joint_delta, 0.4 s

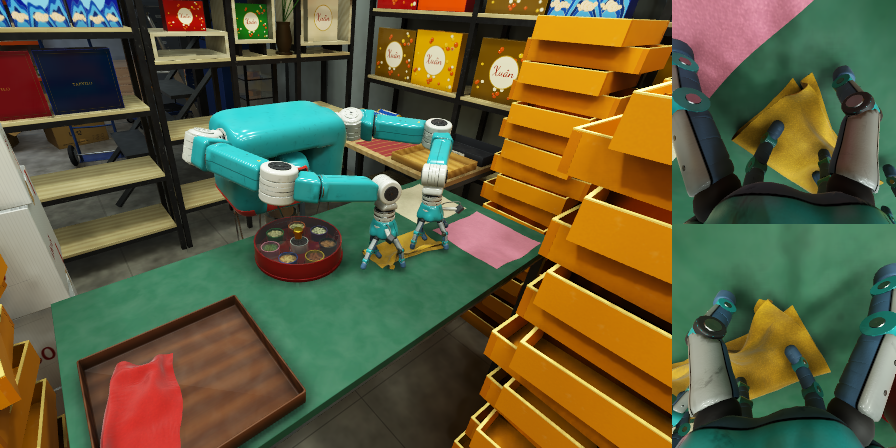R joints 96 7 -81 61 -93 81 60, 494 78 13, 10 0 -99, -97 -23 -10, 67, tips 0 -70 123, 96 0 108, 0 10 123, -83 0 119. L joints 77 62 -73 102 -97 79 60, 502 267 13, 10 0 -100, 99 6 10, 66, tips 0 70 123, 97 0 108, 0 -9 123, -75 0 122. Torso joints 322. Base. Camera 1097 -560 648, -68 52 -52, 59 81 4

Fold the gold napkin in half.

R498511497541495499530501t500500500i500500500m500501501r498500499 L495512501530496499518501t500500500i500500500m500499501 B500500500
